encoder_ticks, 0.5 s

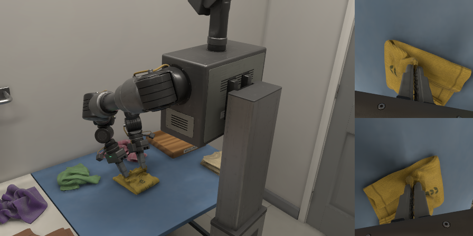R joints 67 -6 -120 46 -63 32 59, 429 -20 858, -49 17 -85, -87 -1 50, 4. L joints 66 0 -114 47 -71 26 46, 433 83 858, -51 -13 -85, 86 -8 -50, 4. Torso joints 919. Base. Camera -600 942 1755, 59 -69 -41, -75 -66 4
2813,1975,681,2571,1336,2407,2718,4,2801,2048,749,2581,1245,2346,2572,4,919,0,0,2048

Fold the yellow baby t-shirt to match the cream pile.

2854,2012,712,2676,1329,2380,2769,0,2836,2086,778,2684,1233,2324,2626,2,890,0,0,2048
